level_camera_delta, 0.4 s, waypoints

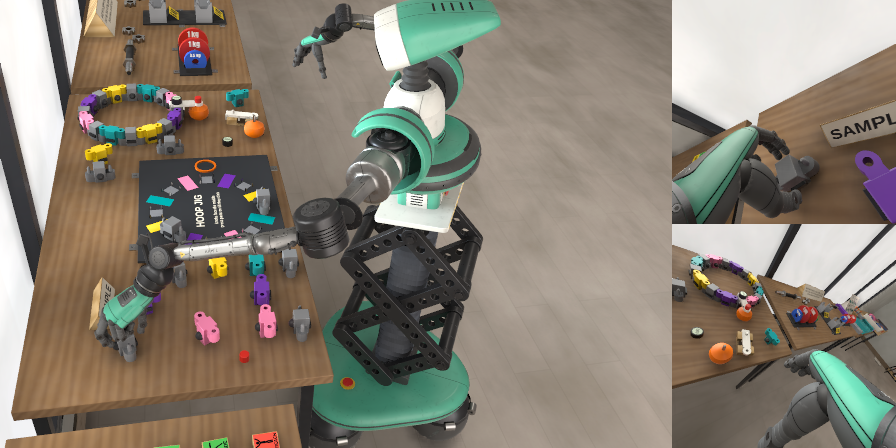R -8 961 2016, 0 100 -1, -78 1 63, 96, tips 15 -12 123, 21 106 124, 4 106 125, -13 107 122, -28 104 102. L -369 1139 1024, 0 100 0, 85 0 52, 52, tips 15 -13 124, 24 -80 126, 7 -81 126, -10 -40 66, -22 -39 60. Base. Camera 1187, 5 62 79, 100 -8 0

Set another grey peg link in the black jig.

R500500500 L500500500500500500474t500487500i500515500m500516500r500500500l500500500 B500500500
